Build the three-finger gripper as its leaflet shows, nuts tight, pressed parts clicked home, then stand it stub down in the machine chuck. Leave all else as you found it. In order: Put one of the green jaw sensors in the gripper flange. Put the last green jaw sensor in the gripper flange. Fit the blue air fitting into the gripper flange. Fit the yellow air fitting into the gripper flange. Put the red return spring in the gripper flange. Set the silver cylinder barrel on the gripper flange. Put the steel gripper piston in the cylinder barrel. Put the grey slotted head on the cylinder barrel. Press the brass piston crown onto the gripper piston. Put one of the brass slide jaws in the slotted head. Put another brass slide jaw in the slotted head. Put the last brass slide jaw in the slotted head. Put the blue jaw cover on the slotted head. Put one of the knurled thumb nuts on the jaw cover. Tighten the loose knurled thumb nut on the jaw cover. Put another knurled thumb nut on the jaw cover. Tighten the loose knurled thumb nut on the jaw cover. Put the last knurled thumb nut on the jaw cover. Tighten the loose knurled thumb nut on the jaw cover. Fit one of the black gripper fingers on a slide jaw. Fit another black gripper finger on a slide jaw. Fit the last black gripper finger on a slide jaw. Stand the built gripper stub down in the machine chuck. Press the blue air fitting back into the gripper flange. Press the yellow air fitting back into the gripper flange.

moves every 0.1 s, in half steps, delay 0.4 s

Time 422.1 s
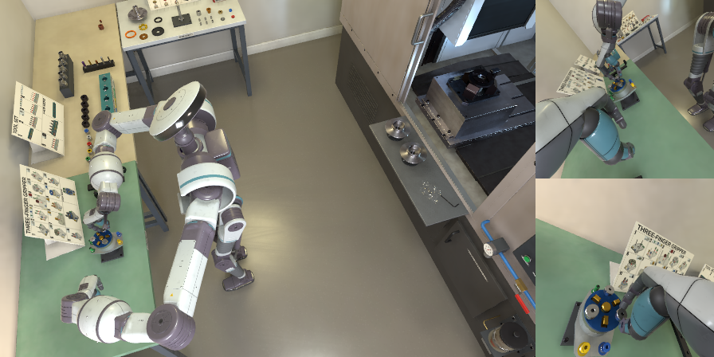C557 R281910450500600499400500506007t516538653i527575655m509555587e284857562 L303902369500600500535499406019t522469653i523415655m509445593e409808317

Rt495498500i506503500
Rt488503500i512498500
Rt484508500i514493500
Rt488510500i511491500
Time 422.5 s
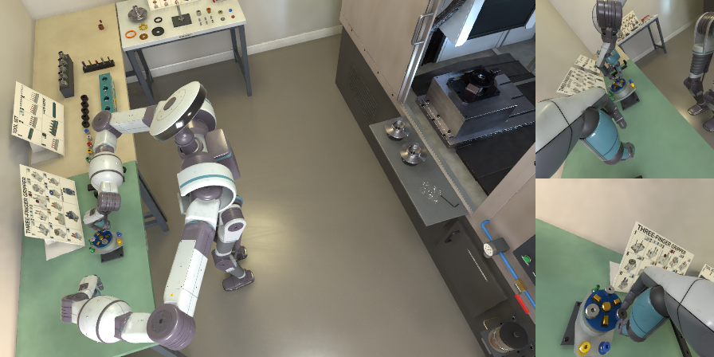C557 R281910450500600499400500506013t521534653i524578655m509555587e284857562 L303901369500600500535499406019t522469653i523415655m509445593e410808317

Rt495509499i504492499
Rt504509499i498491498
Rt507509499i494491498
Rt508504501i495493499
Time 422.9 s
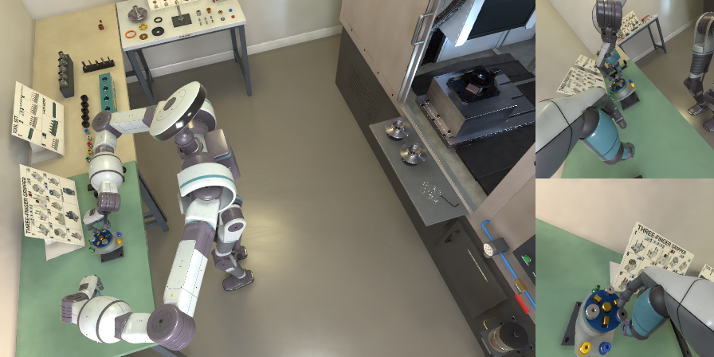C557 R281910450500600499400500506008t507537654i538575655m509555587e284857562 L303902369500600500535499406019t522469653i523415655m509445593e410808317

Rt507503500i496495498
Rt508502500i496495498
Rt509502499i495496497
Rt510502499i493496498
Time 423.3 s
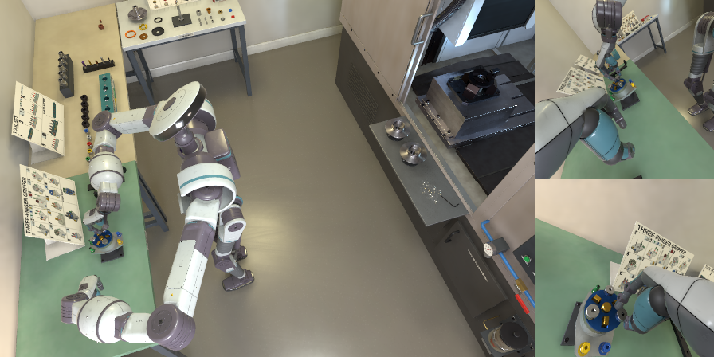C557 R281910450500600499400500506000t507545653i538569655m509555587e284857562 L303902369500600500535499406019t522469653i523415655m509445593e409808317

Rt511503499i493496498
Rt511504499i493495498
Rt511505498i494494497
Rt510506498i495494498
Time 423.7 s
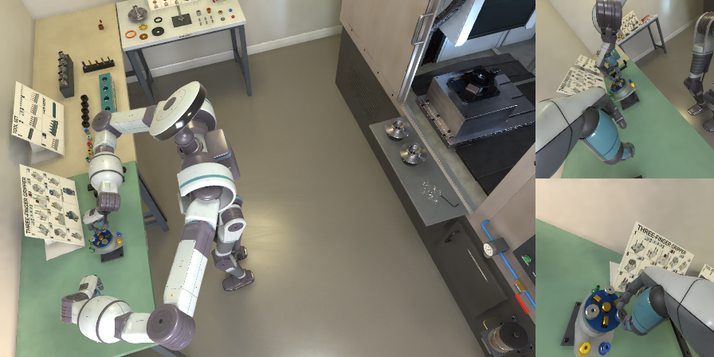C557 R281910450500600499400500506001t510542653i535572655m509555587e284857562 L303902369500600500535499406019t522469653i523415655m509445593e409808317

Rt505499500i497502500
Rt503496500i499504500
Rt502495500i500505500
Rt498497500i504503500
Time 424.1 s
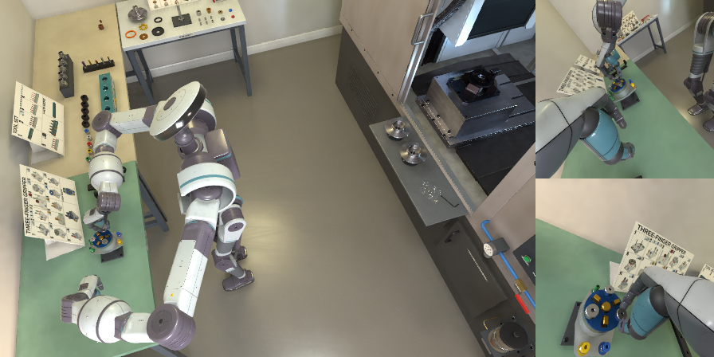C557 R281910450500600499400500506008t517537653i526575655m509555587e284857562 L303902369500600500535499406019t522469653i523415655m509445593e409808317

Rt490501500i510500500
Rt485506500i515495500
Rt485509500i513492500
Rt492509499i507491499
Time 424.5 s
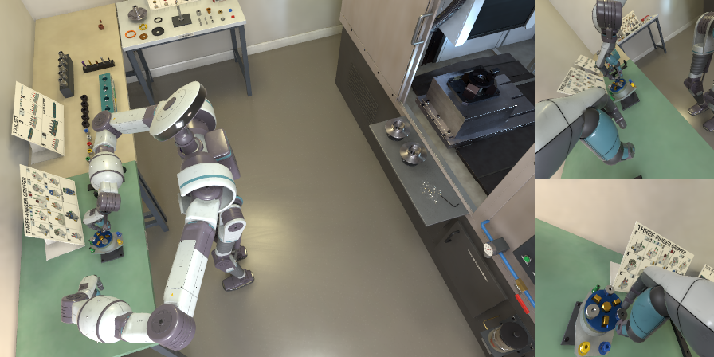C557 R281910450500600499400500506014t521533653i524579655m509555587e284857562 L304902369500600500535499406019t522469653i523415655m509445593e410808317

Rt501509499i500492499
Rt507510499i495491498
Rt508508499i494492498
Rt507504500i495494498
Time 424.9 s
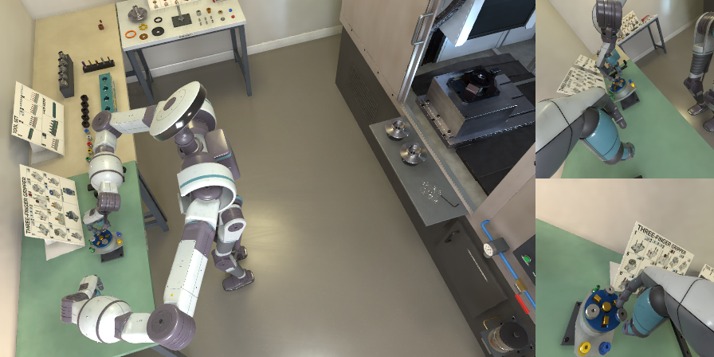C557 R281910450500600499400500506006t504538654i540574655m509555587e284857562 L303902369500600500535499406019t522469653i523415655m509445593e410808317

Rt507502500i495495498
Rt508502500i495496498
Rt509502500i494496498
Rt511503499i494496498
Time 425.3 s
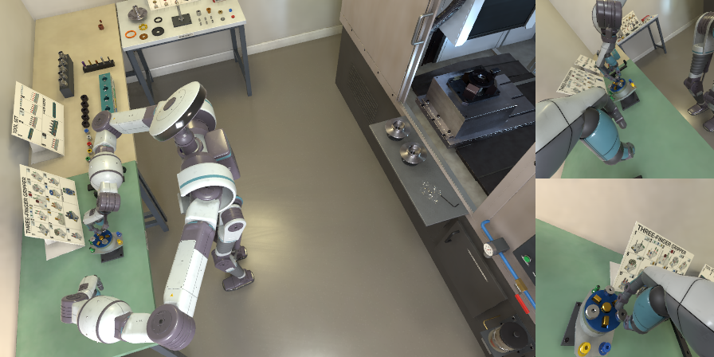C557 R281910450500600499400500506000t507545653i538569655m509555587e284857562 L303902369500600500535499406019t522469653i523415655m509445593e409808317

Rt511503498i493495497
Rt512505498i494494497
Ri495494497
Rt508507498i497493498
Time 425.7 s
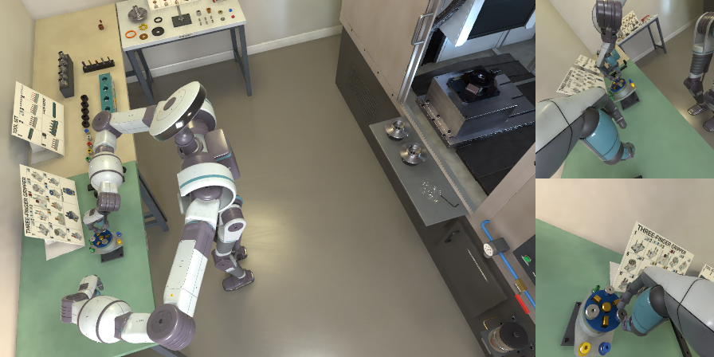C557 R281910450500600499400500506003t510541653i533573655m509555587e284857562 L303902369500600500535499406019t522469653i523415655m509445593e409808317

Rt504497500i498503500
Rt503495500i500506500
R499500498t500496500i502505500
Rt493499500i507502500
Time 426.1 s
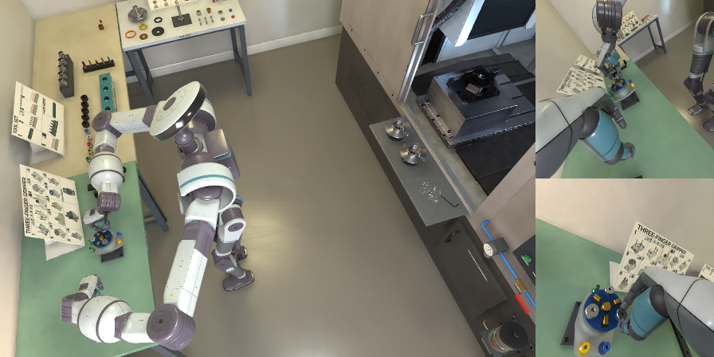C557 R281910450500600499400500506008t518537653i525575654m509555587e284857562 L303902369500600500535499406019t522469653i523415655m509445593e409808317

Rt487504500i513496500
Rt484508500i514492500
Rt489509500i510491500
Rt497509500i503492500
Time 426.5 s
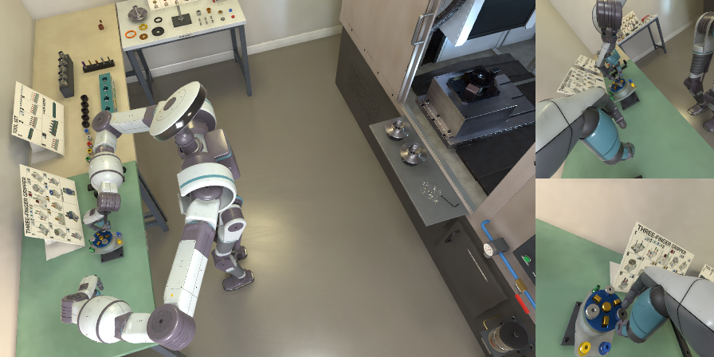C557 R281910450500600499400500506015t520533653i525580655m509555587e284857562 L304902369500600500535499406019t522469653i523415655m509445593e410808317

Rt505509499i497491498
Rt508509499i494491498
Rt507504500i495494498
Rt507503500i495495498
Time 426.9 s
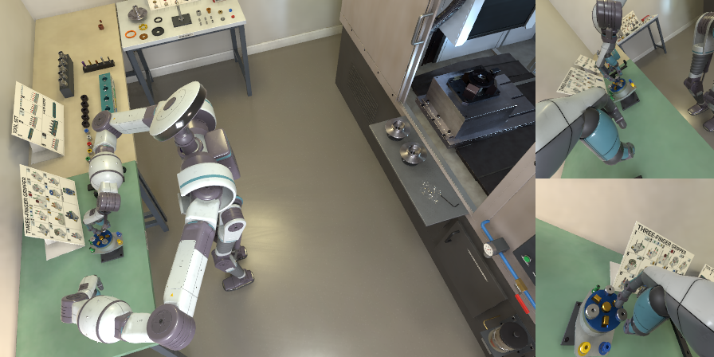C557 R281910450500600499400500506004t504540653i541572655m509555587e284857562 L303902369500600500535499406019t522469653i523415655m509445593e410808317

Rt508502500i495496498
Rt509502499i494496498
Rt510503499i494496498
Rt511503498i494495497
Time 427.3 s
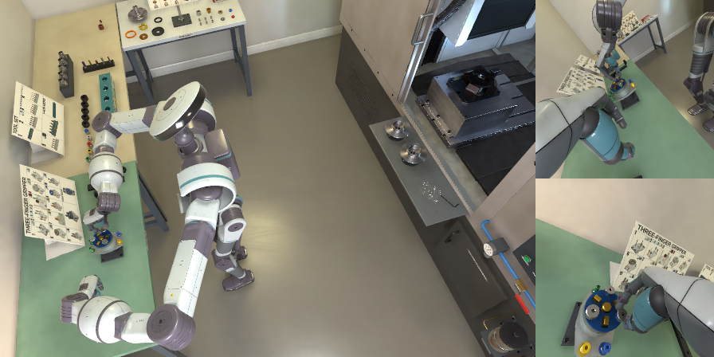C557 R281910450500600499400500506000t507544653i538569655m509555587e284857562 L303902369500600500535499406019t522469653i523415655m509445593e409808317

Rt511504498i494495497
Rt511506498i494494497
Ri496494498
Rt505498500i497502500
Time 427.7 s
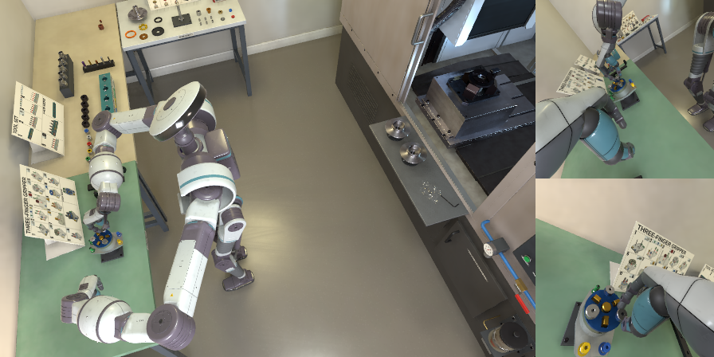C557 R281911450500600499400500506004t512540653i532573655m509555587e284857562 L303902369500600500535499406019t522469653i523415655m509445593e409808317

Rt503496500i499505500
Rt502495500
Rt496498500i505503500
Rt489502500i511499500
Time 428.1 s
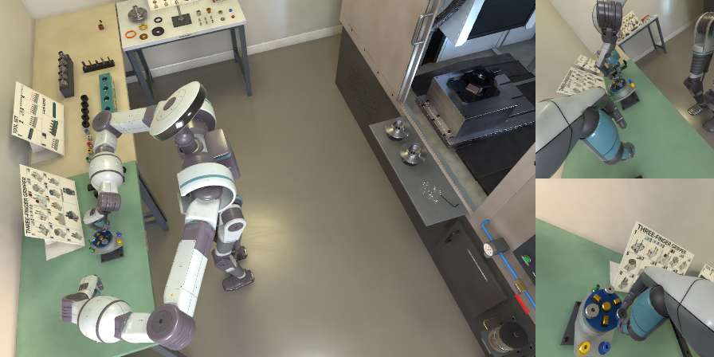C557 R281911450500600499400500506009t519537653i524575655m509555587e285857562 L303901369500600499535499406019t522469653i523415655m509445593e409808317

Rt484507500i515494500
Rt486509500i513491500
Rt494509500i506491500
Rt502509499i498492499
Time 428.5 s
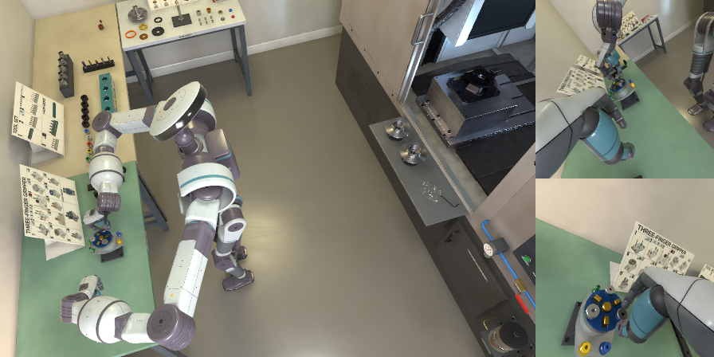C557 R281910450500600499400500506015t518532653i527580655m509555587e284857562 L304902369500600500535499406019t522469653i523415655m509445593e410808317

Rt507510499i494491498
Rt508506500
Rt507503500i496494498
Rt508502500i496495498
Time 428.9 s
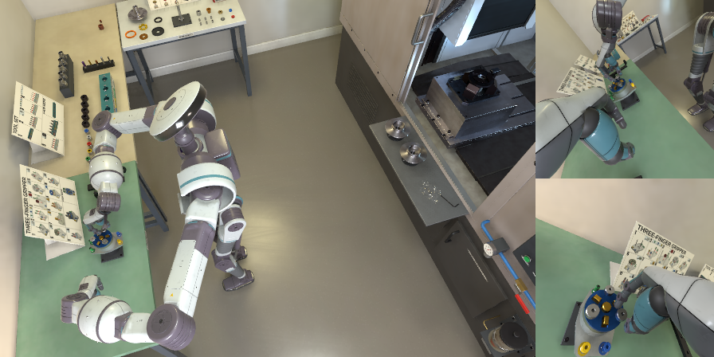C557 R281910450500600499400500506001t504542653i541570655m509555587e284857562 L303902369500600500535499406019t522469653i523415655m509445593e409808317

Rt509502500i495496498
Rt510502499i494496498
Rt511503498i493496497
Rt511504498i492495497
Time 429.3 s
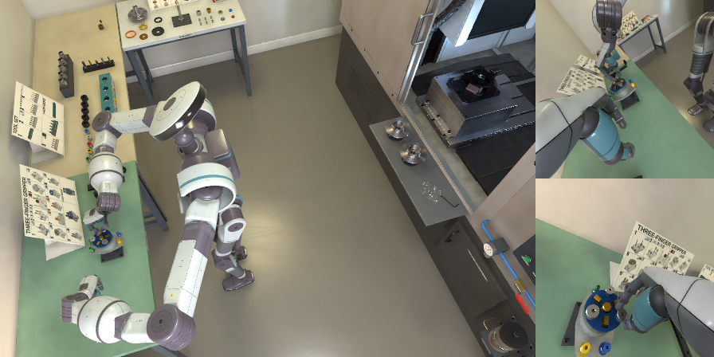C557 R281910450500600499400500506000t507544653i538570655m509555587e284857562 L303902369500600500535499406019t522469653i523415655m509445593e409808317

Rt511505498i493495497
Rt510506498i495494498
Rt506499500i497501500
Rt504497500i499504500
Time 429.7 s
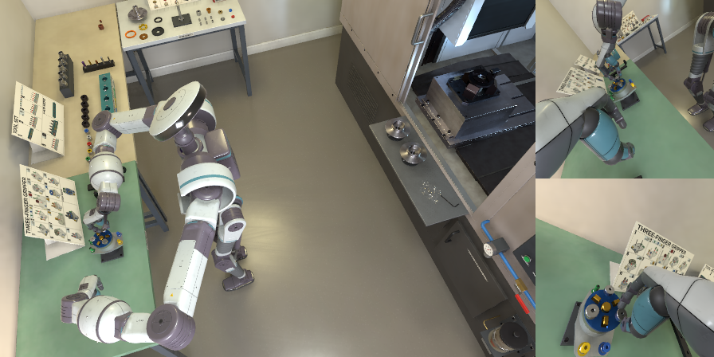C557 R281911450500600499400500506005t513539653i531574655m509555587e284857562 L303902369500600500535499406019t522469653i523415655m509445593e409808317

Rt502495500i500505500
Rt499497500i503504500
Rt491500500i508500500
Rt485505500i513495500
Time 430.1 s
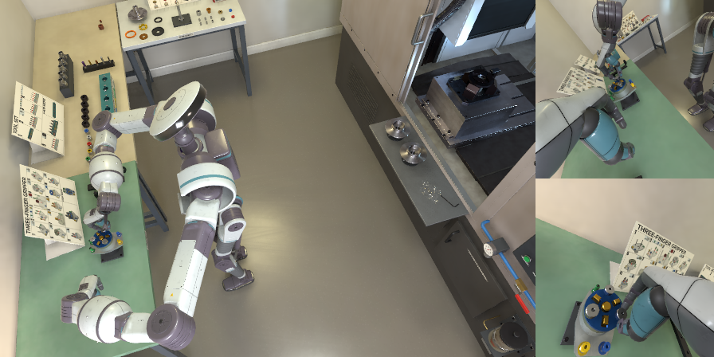C557 R281911450500600499400500506010t519536653i524576655m509555587e285857562 L303901369500600499535499406019t522469653i523415655m509445593e410808317

Rt484509500i514492500
Rt491509500i509492500
Rt500509500i502492500
Rt506509499i496491498
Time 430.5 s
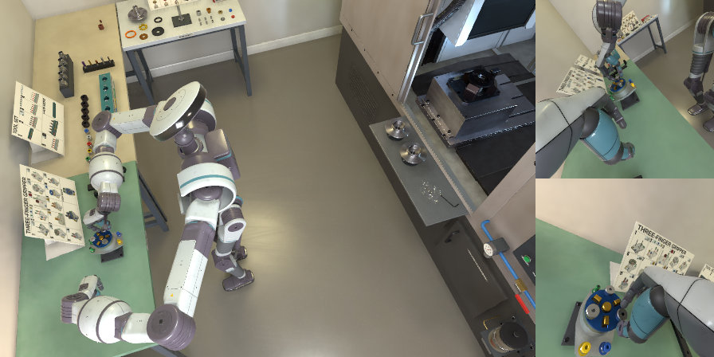C557 R281911450500600499400500506015t515533653i530580655m509555587e284857562 L303902369500600500535499406019t522469653i523415655m509445593e410808317

Rt508509499i494491498
Rt507504500i495494498
Rt507503500i495495498
Rt508502500i495496498
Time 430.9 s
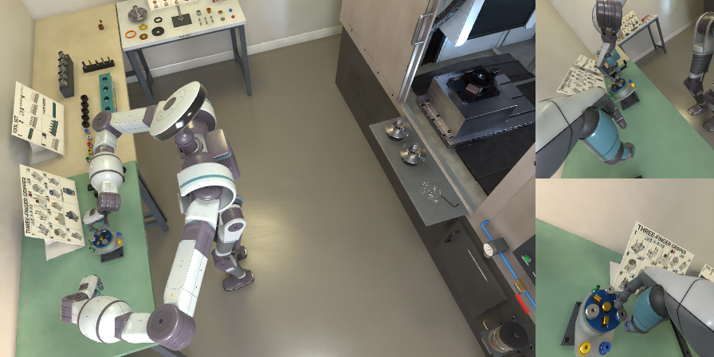C557 R281910450500600499400500506000t505543653i540570655m509555587e284857562 L303902369500600500535499406019t522469653i523415655m509445593e409808317

Rt509502499i494496497
Rt510502498i493496497
Rt511503498i493495497
Rt511504499i494494498
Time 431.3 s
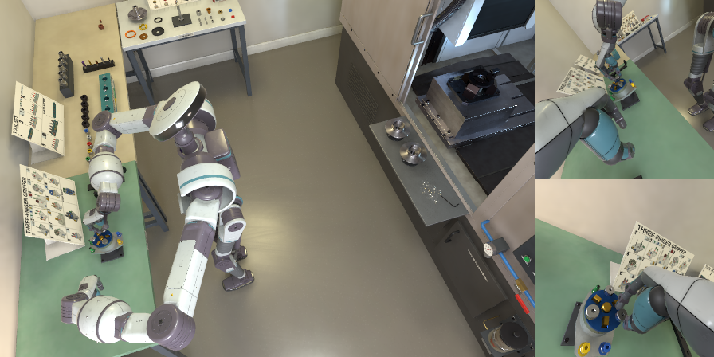C557 R281910450500600499400500506000t508544653i537570655m509555587e284857562 L303902369500600500535499406019t522469653i523415655m509445593e409808317

Rt510506499i495494498
Rt509507498
Rt505498500i498502500
Rt503495500i500505500
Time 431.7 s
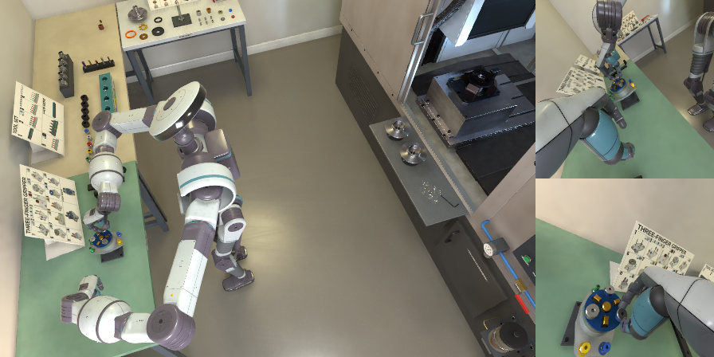C557 R281911450500600499400500506006t514538653i529574655m509555587e284857562 L303902369500600500535499406019t522469653i523415655m509445593e409808317

Rt501496500i501505500
Rt494498500i506503500
Rt487503500i511498500
Rt484508500i514493500
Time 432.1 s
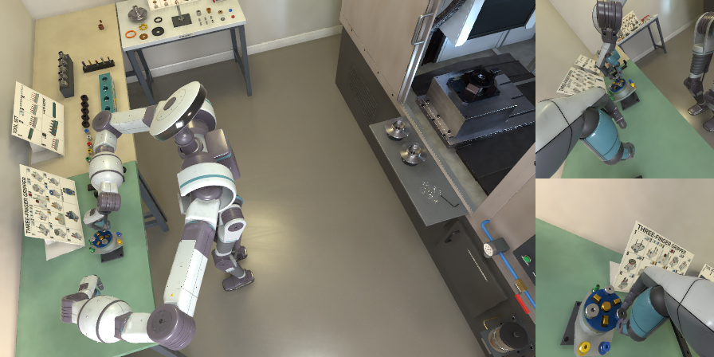C557 R281911450500600499400500506010t520535653i524576655m509555587e285857562 L303901369500600499535499406019t522469653i523415655m509445593e410808317

Rt488510500i511491500
Rt496509499i505492499
Rt504509499i498491498
Rt508509499i495491498
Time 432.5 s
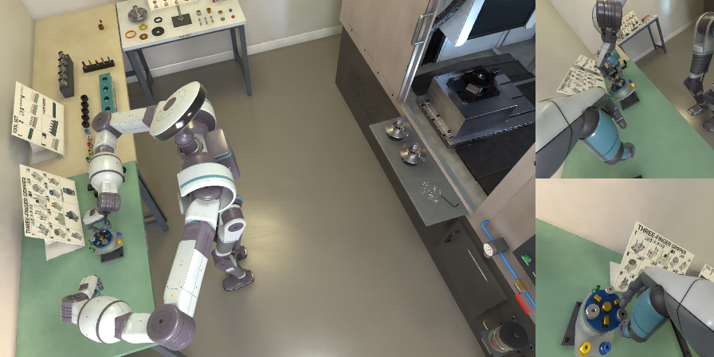C557 R281910450500600499400500506013t512534653i533579655m509555587e284857562 L304902369500600500535499406019t522469653i523415655m509445593e410808317

Rt508504500i495494499
hold
Rt508502500i495495498
Rt508502499i494496497
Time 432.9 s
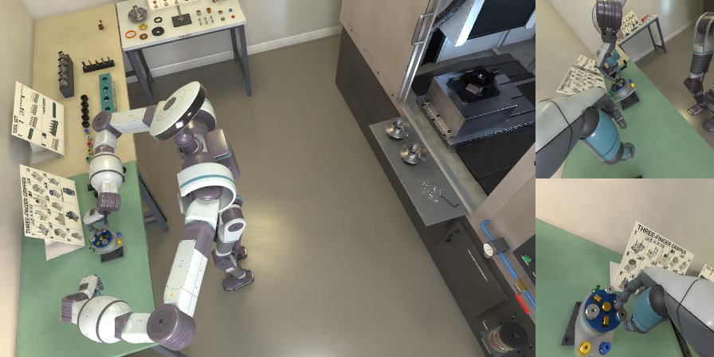C557 R281911450500600499400500506000t506545653i540569654m509555587e284857562 L303902369500600500535499406019t522469653i523415655m509445593e409808317

Rt510502499i493496497
Rt511503499i493496498
Rt511504499i493495498
Rt511505498i494494498
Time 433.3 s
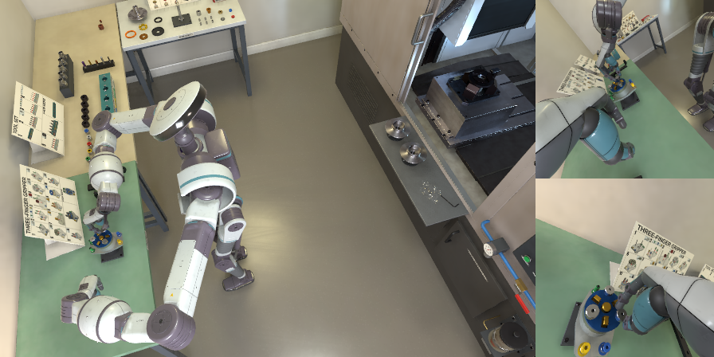C557 R281910450500600499400500506000t508543653i537571655m509555587e284857562 L303902369500600500535499406019t522469653i523415655m509445593e409808317

Rt510507498i496494498
Rt505499500i497502500
Rt503496500i499505500
Rt502495500i500505500
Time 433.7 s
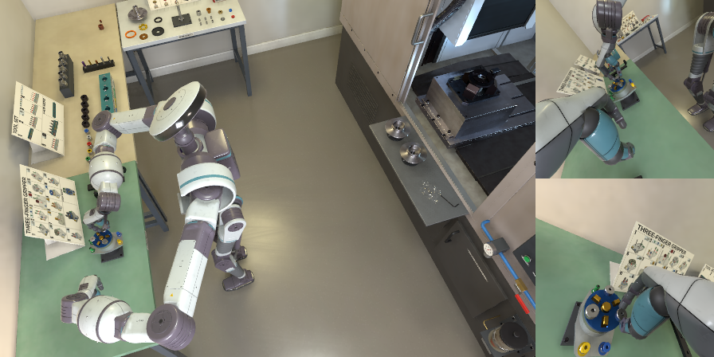C557 R281911450500600499400500506007t515538653i528575655m509555587e284857562 L303902369500600500535499406019t522469653i523415655m509445593e409808317

R499500498t498497500i504503500
Rt490501500i510499500
Rt485506500i514494500
Rt485510500i513492500
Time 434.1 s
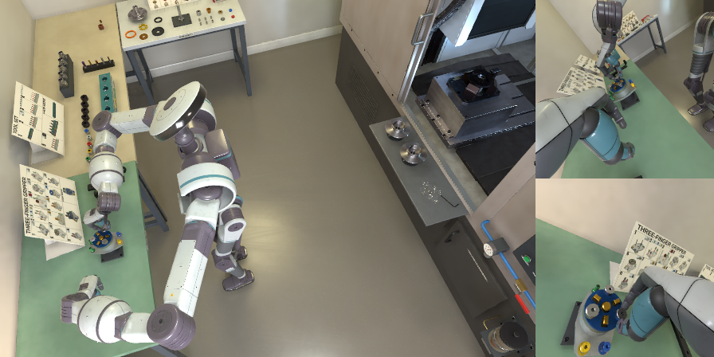C557 R281910450500600499400500506012t520534653i524578655m509555587e284857562 L303901369500600500535499406019t522469653i523415655m509445593e410808317

Rt492509500i507492500
Rt501509499i500492499
Rt507509499i495491498
Rt508508499i494492497
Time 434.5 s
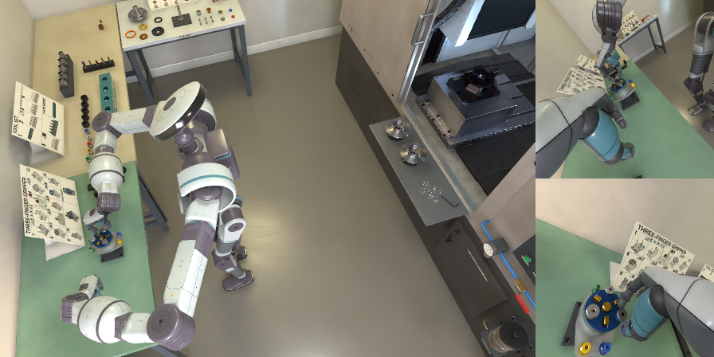C557 R281911450500600499400500506013t511534653i534578655m509555587e284857562 L303902369500600500535499406019t522469653i523415655m509445593e410808317

Rt507503500i496494498
Rt508502500i496495498
Rt509502500i495496498
Rt510502499i494496497
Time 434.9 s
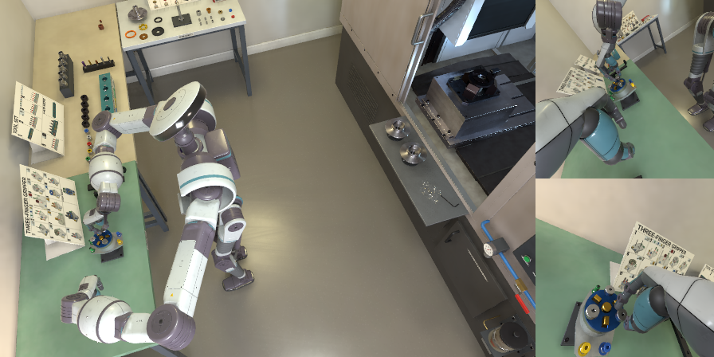C557 R281911450500600499400500506000t506545653i539569655m509555587e284857562 L303902369500600500535499406019t522469653i523415655m509445593e409808317

Rt510502499i493496498
Rt511503498i493495497
Rt511505499i493495498
Rt511506499i495494498
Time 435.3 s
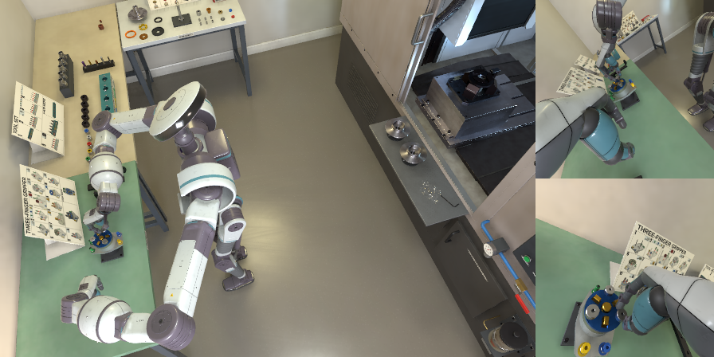C557 R281911450500600499400500506001t509542653i535571655m509555587e284857562 L303902369500600500535499406019t522469653i523415655m509445593e409808317

Rt509507498
Rt504497500i498503500
Rt502495500i499505500
Rt500496500i502505500
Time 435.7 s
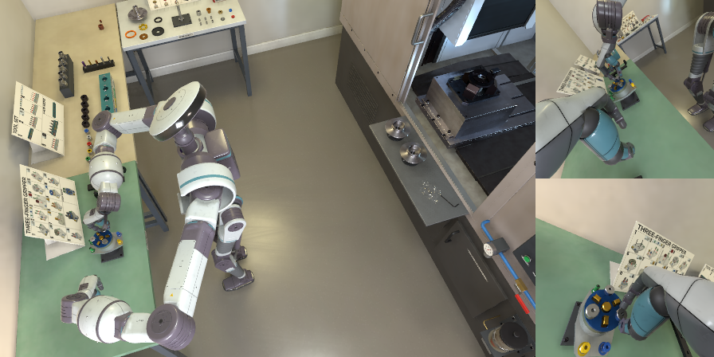C557 R281911450500600499400500506008t516537653i526575655m509555587e284857562 L303902369500600500535499406019t522469653i523415655m509445593e409808317

Rt493499500i507502500
Rt487504500i513497500
Rt484508500i514492500
Rt489510500i510491500
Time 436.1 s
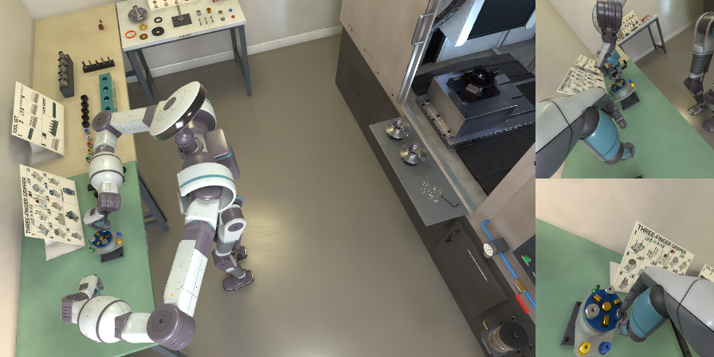C557 R281911450500600499400500506013t521533653i524579655m509555587e284857562 L303901369500600500535499406019t522469653i523415655m509445593e410808317

Rt497509499i503492499
Rt505509499i497491498
Rt508509499i494491498
Rt507504500i495494498
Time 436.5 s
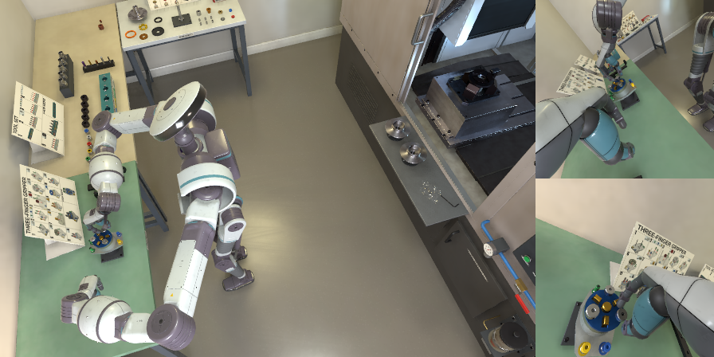C557 R281910450500600499400500506008t506537654i538574655m509555587e284857562 L304902369500600500535499406019t522469653i523415655m509445593e410808317

Rt507503500i496495498
Ri496495498
Rt508503500i496495498
Rt508502500i495495498
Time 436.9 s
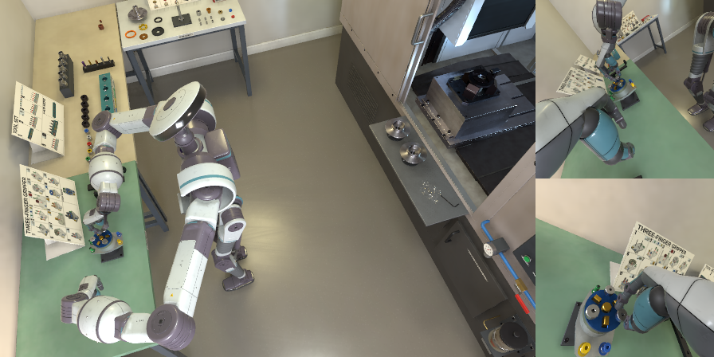C557 R281911450500600499400500506000t506545653i538569655m509555587e284857562 L303902369500600500535499406019t522469653i523415655m509445593e409808317

Rt509503499i495495497
Rt509503499i495495498
Rt509504499
Ri497494498
